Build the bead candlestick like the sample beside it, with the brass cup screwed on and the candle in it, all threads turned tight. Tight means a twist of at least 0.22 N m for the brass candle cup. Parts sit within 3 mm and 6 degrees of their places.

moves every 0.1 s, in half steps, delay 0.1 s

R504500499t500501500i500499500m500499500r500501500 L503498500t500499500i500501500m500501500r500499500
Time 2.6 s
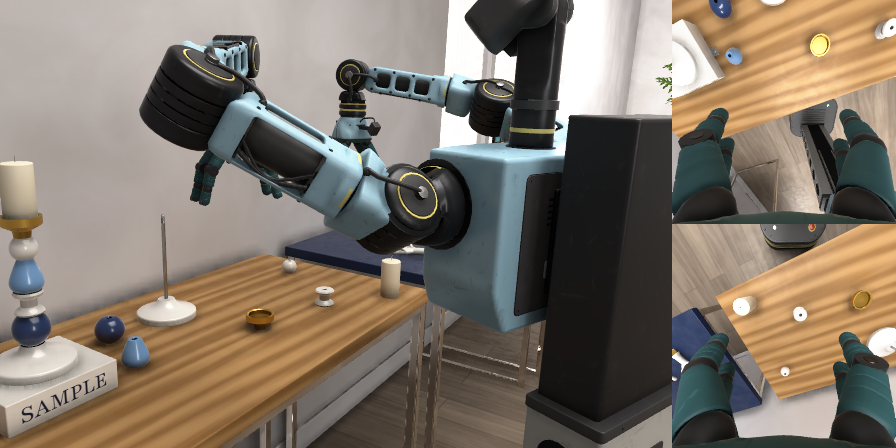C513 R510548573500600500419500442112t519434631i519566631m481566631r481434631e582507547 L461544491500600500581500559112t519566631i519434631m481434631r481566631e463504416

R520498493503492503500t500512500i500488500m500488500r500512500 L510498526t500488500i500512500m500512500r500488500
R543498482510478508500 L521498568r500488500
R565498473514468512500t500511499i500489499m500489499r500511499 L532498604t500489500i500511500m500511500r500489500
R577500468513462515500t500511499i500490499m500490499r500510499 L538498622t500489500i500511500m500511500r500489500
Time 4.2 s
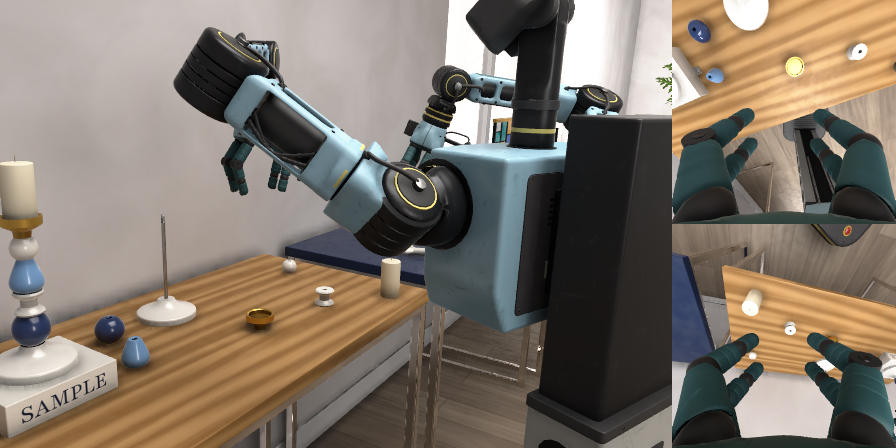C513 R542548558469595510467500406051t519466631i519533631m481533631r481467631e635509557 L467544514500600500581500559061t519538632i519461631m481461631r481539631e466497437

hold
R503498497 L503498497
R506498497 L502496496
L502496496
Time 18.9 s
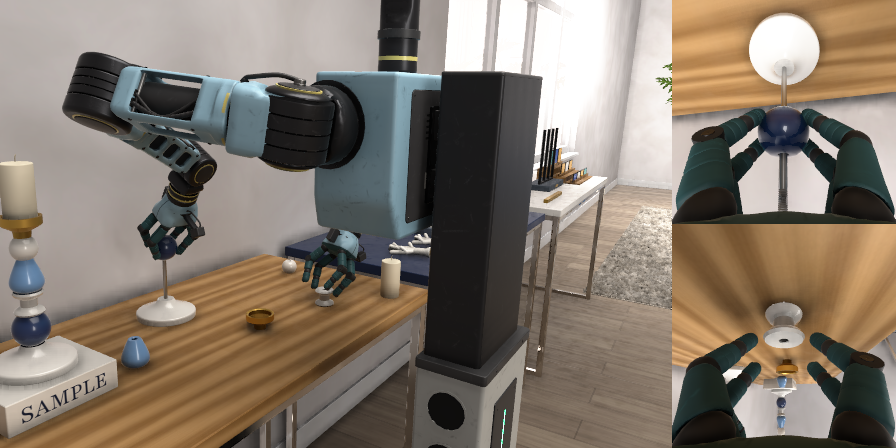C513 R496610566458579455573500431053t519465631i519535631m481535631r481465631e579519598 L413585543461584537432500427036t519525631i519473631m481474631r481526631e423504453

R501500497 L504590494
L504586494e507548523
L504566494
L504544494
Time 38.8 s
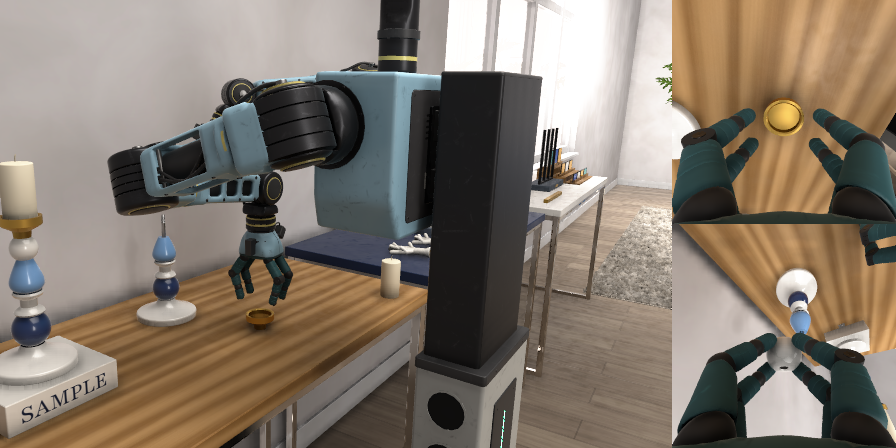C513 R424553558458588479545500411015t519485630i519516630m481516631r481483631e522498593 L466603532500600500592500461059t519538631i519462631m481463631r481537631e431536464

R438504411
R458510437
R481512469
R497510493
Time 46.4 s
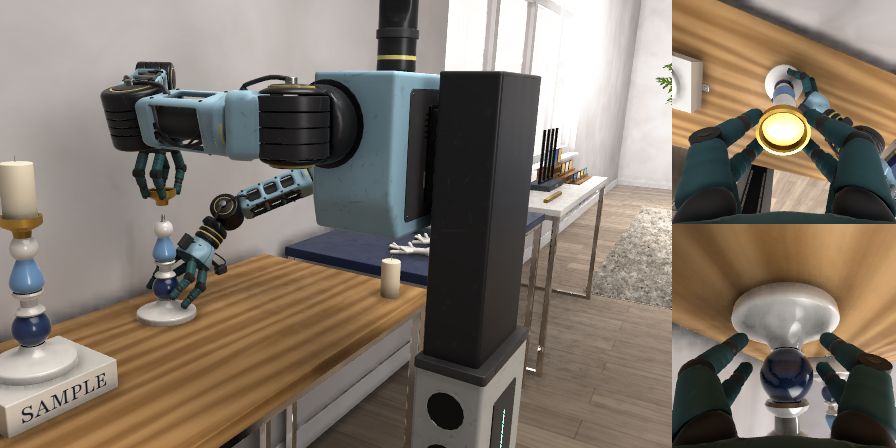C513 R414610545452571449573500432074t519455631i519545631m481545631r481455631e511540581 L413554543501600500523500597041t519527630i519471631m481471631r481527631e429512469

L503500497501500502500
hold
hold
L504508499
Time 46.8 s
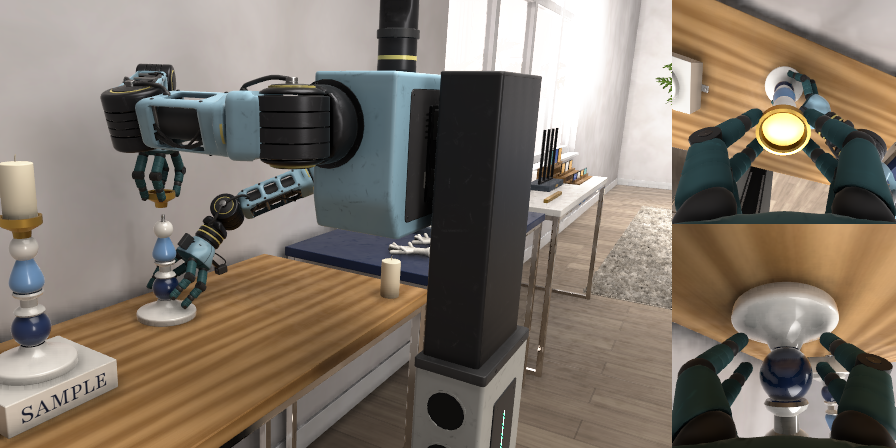C513 R414610545452571449573500432074t519455631i519545631m481545631r481455631e511540581 L413554543500600500523500597041t519527630i519471631m481471631r481527631e429512469

L506514498
L506518498
L504516499
L504516499
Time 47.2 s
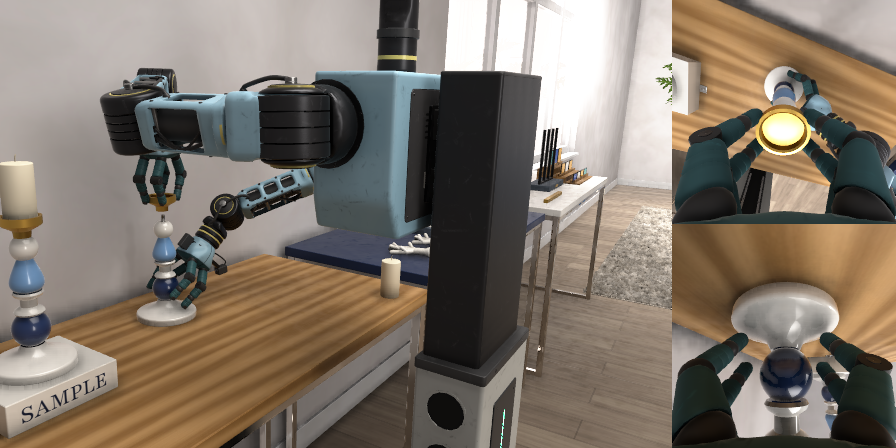C513 R414610545452571449573500432074t519455631i519545631m481545631r481455631e511540581 L413557543500600500523500597041t519527630i519471631m481471631r481527631e429514469

L504516499
L503516497
L501514497
L501508497
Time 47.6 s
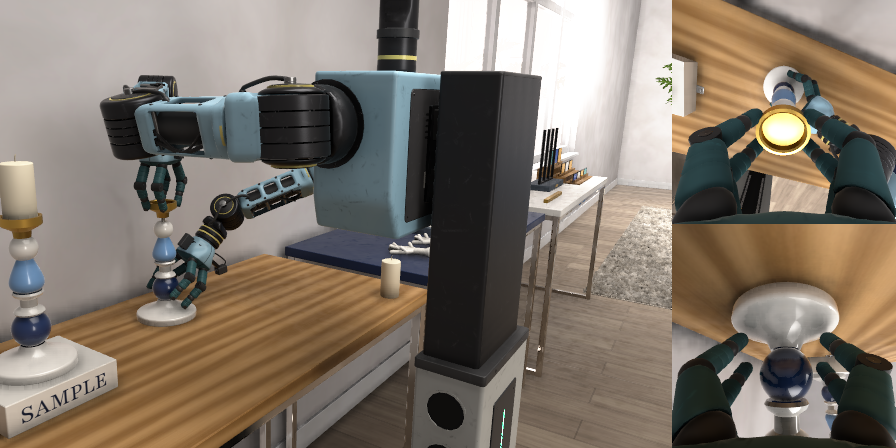C513 R414610545452571449573500432074t519455631i519545631m481545631r481455631e511540581 L413560543500600500523500597041t519527630i519471631m481471631r481527631e429515469

hold
hold
R502502499 L501502497500544500500e501496504
R502508499 L501502497500590500500
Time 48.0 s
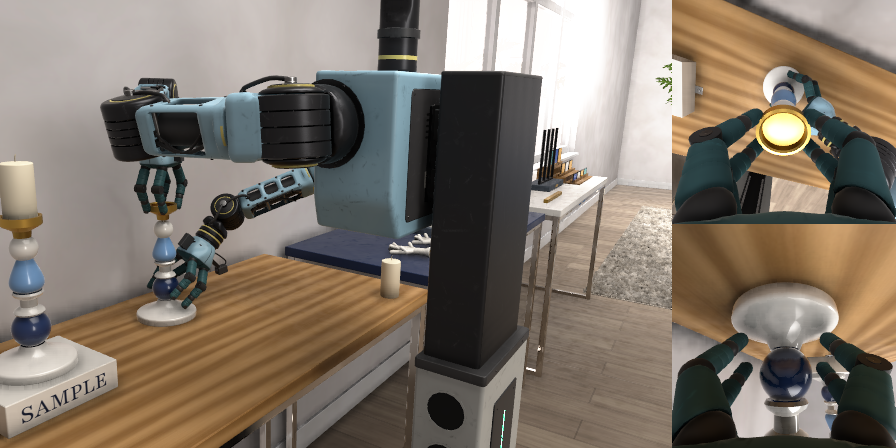C513 R414609545452571449573500432074t519455631i519545631m481545631r481455631e511540581 L413561543500600500523500597040t519527630i519471631m481471631r481527631e429516469

R504510500 L501502497500622500500i501519495m501520494r501481495
R504510499 L501502497500630500500i501519495m501520494r501481495e501496502
R504510499 L501502497500630500500i501519495m501520494r501481495
R502512499 L501502497500630500500i501519495m501520494r501481495
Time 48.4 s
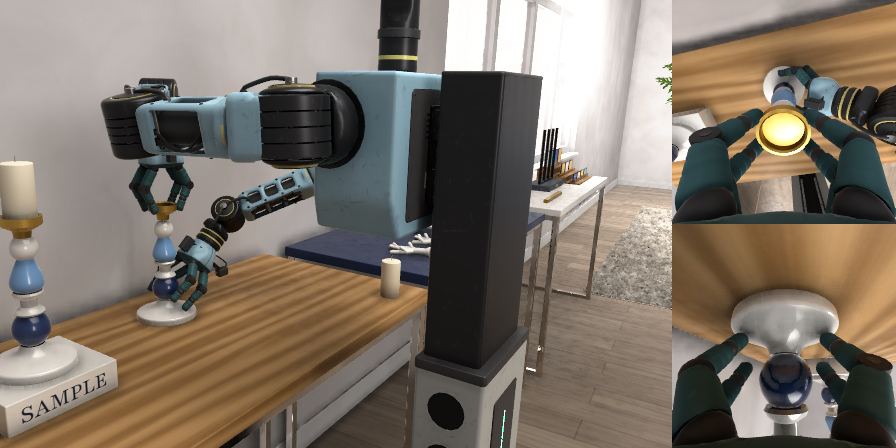C513 R415611545452571449573500432074t519455631i519545631m481545631r481455631e511541580 L413561543500600500576500565040t519527630i519471631m481471631r481527631e429515469

L501502497500632500500i501519495m501520494r501481495
L501502497500632500500i501519495m501520494r501481495e499494498
R504510499 L501502497499630498500t499489497i501519495m501520494r501481495
Rt500499501 L501502497499630498500i501519495m501520494r501482495
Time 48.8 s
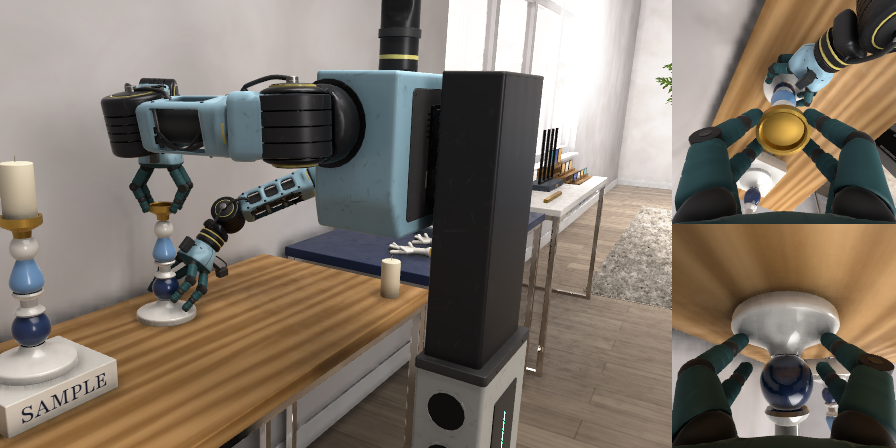C513 R415611545452571448573500431075t519456631i519546631m481545631r481455631e511542580 L413561543499600500599501489040t519527630i519471631m481471631r481527631e429514468

Ri500498501 L501502497500630500500i502519495m501520494r502482495
L501502497500630500500i502519495m502520494r502482495
L501502497500630500500i502519495m502520495r502482495e499492503
L501502497500630500500i502519495m502520495r502482495
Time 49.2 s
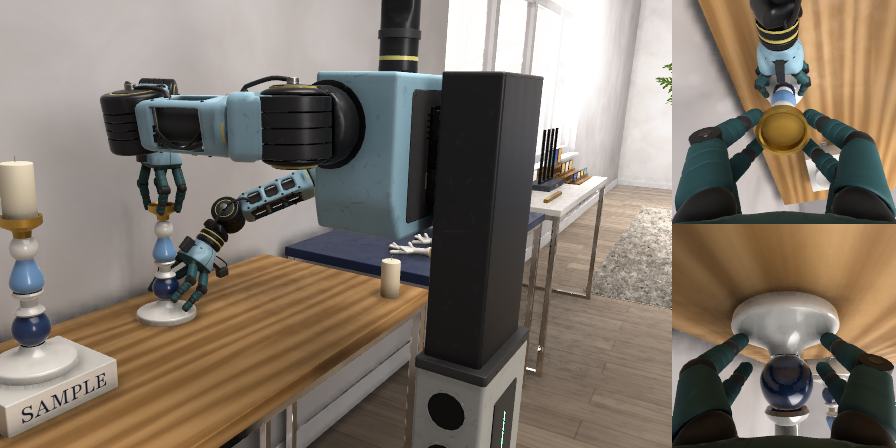C513 R415611545452571449572500431075t518455631i519546631m481545631r481455631e511542580 L413561543500600500561501420040t519527630i519471631m481471631r481527631e429514468

Ri500498501 L499502498500630500500i502519495m502520495r502482495
L499502498498630501500i502519495m502520494r502482495
Rt501499500 L501502497498630501500i502519495m502520494r502482495
L501502497498630501500i502519495m502520494r502482495
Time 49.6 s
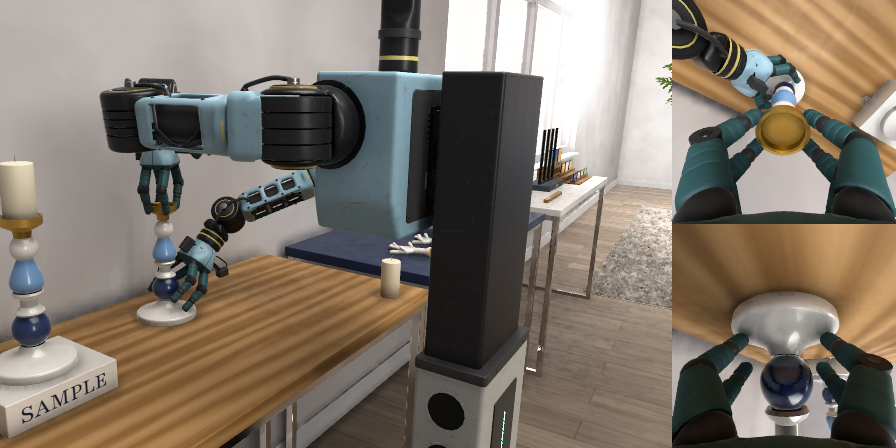C513 R415611545452571449572499431075t518455632i519546631m481545631r481455631e511542580 L413561543500600501484500401040t519527630i519471631m481471631r481527631e429513468

L501502497499630498500i502519495m502520495r502482495e500496506
Ri500497501 L501502497499630498500i502519495m502520495r502482495
L501500497500630500500i502519495m502520495r502481495
L502502499501632502500i502519495m502520494r502481495
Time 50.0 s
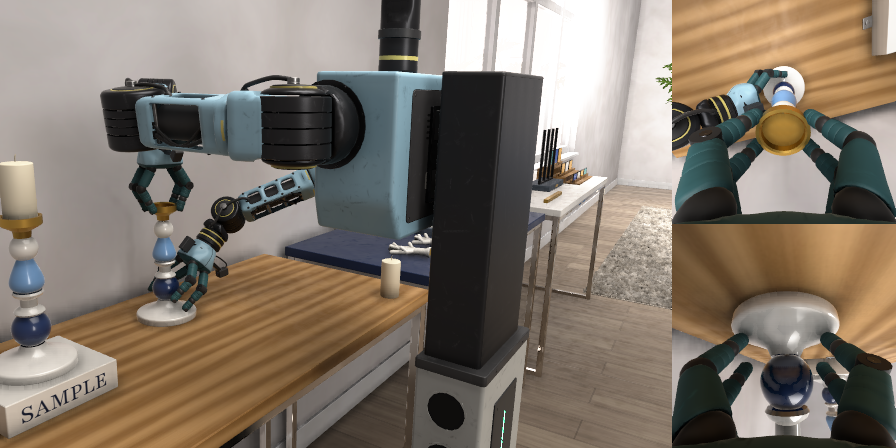C513 R415611545452571448573499431075t518455631i519546631m481545631r481455631e511542580 L413561543500600500418500443040t519527630i519471631m481471631r481527631e429513468

L502502499500632500500i502519495m502520494r502481495e501498504
Rt501499499 L501502497498630501500i502519495m502521494r502481495
Ri500496500 L501502497498630501500i502519495m502520494r502481494
Rt501499499 L501502497500630500500i502519495m502520494r502481494
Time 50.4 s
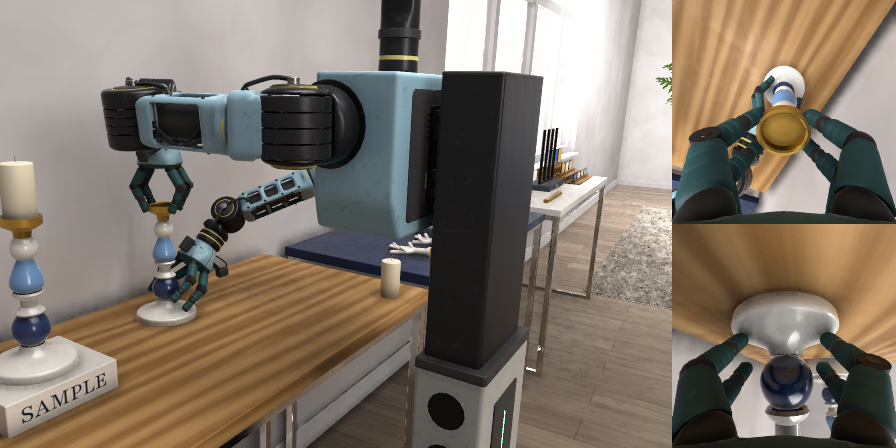C513 R415611545452571448573499431075t519455631i519546631m481545631r481455631e511542580 L413561543500600500402500521040t519528630i519471631m481471631r481528631e429513468

L501502497500630500500i502519495m502520494r502481494e499498503
L501500497500622500500i502518495m502520494r502481494
Rt500500501 L501500497500586500500i502518496m502520495r502481495
Li502518496m502520495r502481495
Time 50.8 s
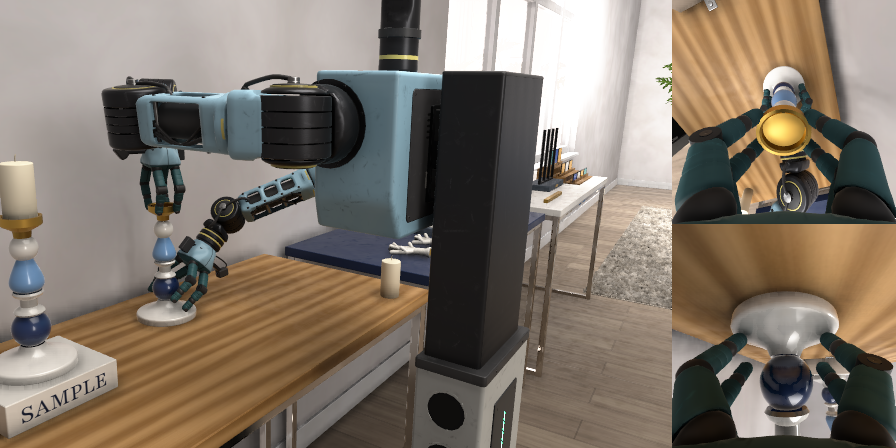C513 R415611545452571448573499431075t519454630i519545631m481545631r481455631e511542580 L413561543500600500447500585040t519528630i519471631m481472631r481528631e429512468

Ri500496501 Li502518496m502519495r502481495
Li502518495m502519494r502481494
Li502518495m502519494r502481494
L501502497t500491498i501514496m501515496r501485496
Rt500501500 Lt500497499i500505499m500505499r500495499
L500502500500498500500t500501500i500499500m500499500r500501500
L500502500500496500500t500503500i500497500m500497500r500503500
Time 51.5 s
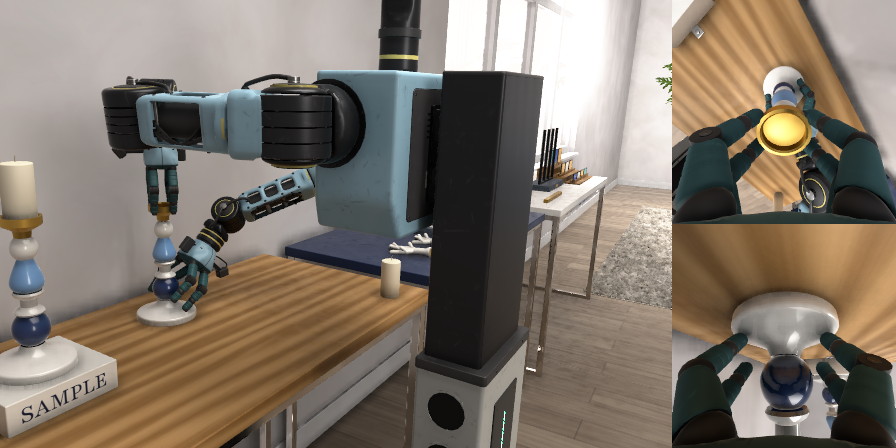C513 R415611545452571448572499431075t519454631i519546631m481545631r481455631e511541580 L413561543500600500464500593041t519529630i519471631m481472631r481529631e429512468

L500502500500488500500t500503500i500496500m500496500r500503500
Ri500495501 L499502498500450500500
L499500498500410500500t500501500e498500501
L501498497500382500500r500501500
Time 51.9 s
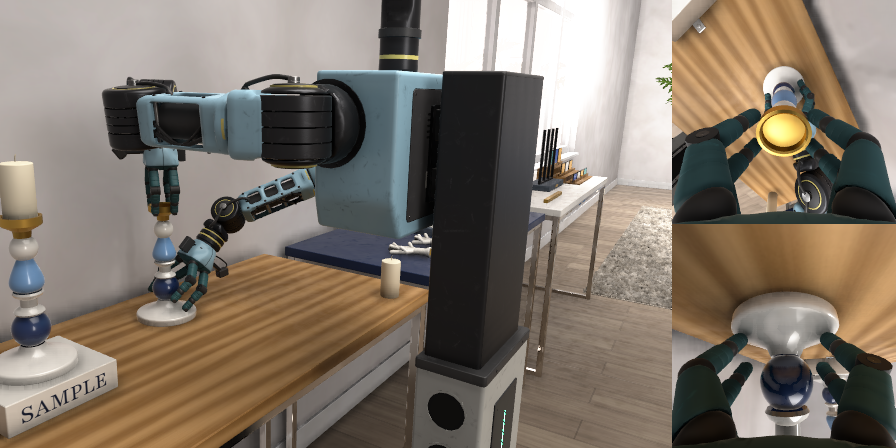C513 R415611545452571448572499431075t518454631i519546631m481545631r481455631e511542580 L413562543500600500454500589048t519532630i519468631m481468631r481532631e429513468

L501498497500374500500r500501500
L501498497500372500500t500501500e499500503
L499500498500370500500t500501501
Rt501502501 L500500500500370500500
